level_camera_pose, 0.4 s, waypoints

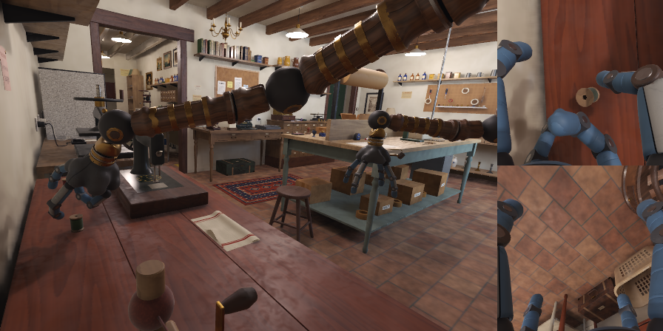R 534 310 1069, 0 100 0, -81 0 -59, 195, tips 0 -110 179, 109 0 179, 0 109 179, -109 0 179. L -461 293 669, -54 82 18, 31 0 95, 70, tips 0 45 179, 97 0 179, 0 -45 179, 26 0 114. Camera 362, 1 22 98, 100 -5 0
R633577517500600500419500441195t500500500i500500500m500500500r500500500 L385573417446582518531500595070t500500500i500500500m500500500r500500500

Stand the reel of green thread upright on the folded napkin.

L385582418446582519532500595070t500499500i501500500
